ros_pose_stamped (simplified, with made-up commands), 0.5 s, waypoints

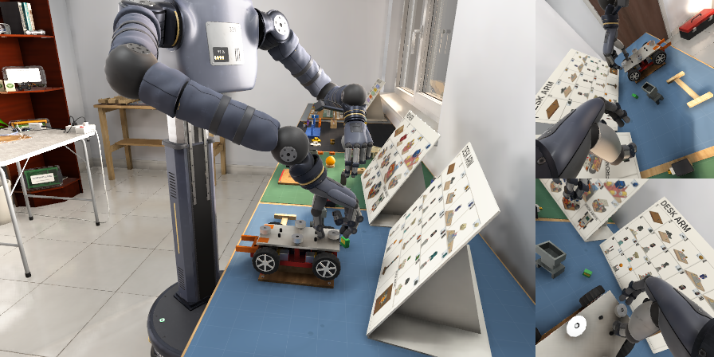R 598 -107 855, 0 -1 -100, 53 85 -1, 37, tips 15 21 125, 24 73 126, 7 73 125, -10 40 66, -21 39 60. L 449 169 895, 0 0 -100, -67 74 0, 37, tips 14 -20 125, 23 -73 125, 7 -73 125, -10 -40 66, -21 -39 59. Base. Camera 996 -686 1216, -68 66 -33, 70 72 0
right_pose: {position: {x: 0.5977, y: -0.1066, z: 0.8551}, orientation: {x: 0.278, y: 0.961, z: -0.005, w: 0.002}}
right_gripper: {position: 0.0370}
right_thumb: {thumb_x: 0.0152, thumb_y: 0.0211, thumb_z: 0.1246}
right_index: {index_x: 0.0242, index_y: 0.0727, index_z: 0.1257}
right_middle: {middle_x: 0.0066, middle_y: 0.0734, middle_z: 0.1247}
right_ring: {ring_x: -0.0099, ring_y: 0.0400, ring_z: 0.0659}
right_little: {little_x: -0.0210, little_y: 0.0387, little_z: 0.0599}
left_pose: {position: {x: 0.4493, y: 0.1690, z: 0.8951}, orientation: {x: -0.357, y: 0.934, z: 0.000, w: 0.001}}
left_gripper: {position: 0.0373}
left_thumb: {thumb_x: 0.0144, thumb_y: -0.0203, thumb_z: 0.1245}
left_index: {index_x: 0.0234, index_y: -0.0726, index_z: 0.1253}
left_middle: {middle_x: 0.0066, middle_y: -0.0726, middle_z: 0.1251}
left_ring: {ring_x: -0.0096, ring_y: -0.0401, ring_z: 0.0656}
left_little: {little_x: -0.0214, little_y: -0.0389, little_z: 0.0595}
base: {forward: 0.0000, left: 0.0000, turn_left: 0.000}

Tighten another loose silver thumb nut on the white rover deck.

right_pose: {position: {x: 0.5996, y: -0.1068, z: 0.8551}, orientation: {x: -0.093, y: 0.996, z: -0.004, w: 0.002}}
right_gripper: {position: 0.0366}
right_thumb: {thumb_x: 0.0153, thumb_y: 0.0212, thumb_z: 0.1246}
right_index: {index_x: 0.0242, index_y: 0.0735, index_z: 0.1256}
right_ring: {ring_x: -0.0100, ring_y: 0.0395, ring_z: 0.0652}
right_little: {little_x: -0.0207, little_y: 0.0386, little_z: 0.0599}
left_pose: {position: {x: 0.4492, y: 0.1689, z: 0.8952}, orientation: {x: -0.357, y: 0.934, z: 0.000, w: 0.001}}
left_gripper: {position: 0.0375}
left_thumb: {thumb_x: 0.0145, thumb_y: -0.0203, thumb_z: 0.1245}
left_ring: {ring_x: -0.0096, ring_y: -0.0402, ring_z: 0.0657}
left_little: {little_x: -0.0212, little_y: -0.0389, little_z: 0.0595}
